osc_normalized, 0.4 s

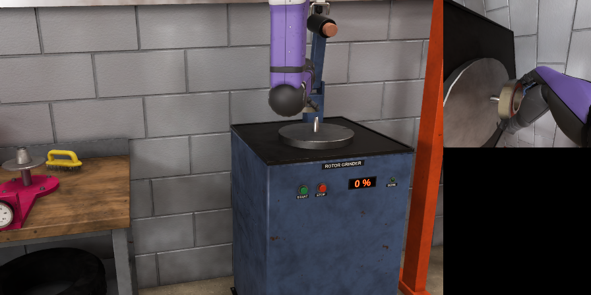R -66 -480 1018, -52 -45 -73, 65 -76 1, 81, tips 16 -3 122, 21 95 122, 5 91 123, -12 89 119, -28 89 104. Base. Camera -7 1119 1338, 16 -94 -29, -99 -16 -3

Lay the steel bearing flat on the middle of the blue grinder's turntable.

[-0.160, -0.043, -0.004, 0.003, 0.007, -0.079, -0.42, 0.000, 0.000, 0.000, 0.000, 0.000, 0.000, 0.000, 0.000, 0.000, 0.000, 0.000, 0.000, 0.000, 0.000, 0.000, 0.000, 0.000, 0.000]
